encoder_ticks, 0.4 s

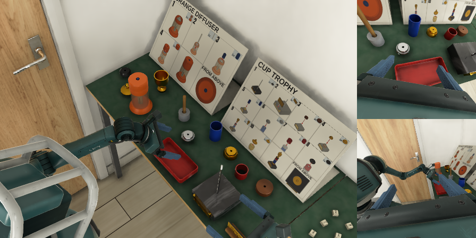R joints 25 40 9 107 -53 87 -43, 401 -216 1098, 3 100 -7, 100 -4 -5, 110. L joints 28 29 -28 101 -142 63 2, 577 154 837, 64 -37 -68, -50 -87 0, 110. Torso joints 346. Base. Camera 26 -413 2021, 43 42 -80, 70 -72 0
2332,2507,2150,3263,1442,3040,1554,110,2367,2379,1729,3195,437,2768,2070,110,346,0,0,2048

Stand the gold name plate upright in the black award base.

2332,2506,2150,3263,1442,3040,1553,110,2368,2379,1729,3194,437,2768,2070,110,346,28,-64,2079
